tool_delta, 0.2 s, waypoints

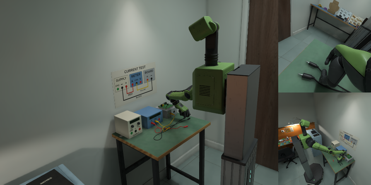R 333 766 1675, 13 99 10, 68 -2 -73, 8, tips 18 31 106, 18 64 108, 6 43 74, -10 40 66. Base. Camera 801, -2 29 96, 100 8 0

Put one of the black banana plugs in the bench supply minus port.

R500500501500500500501t500500500i499500500m500500500r500500500 B500500499
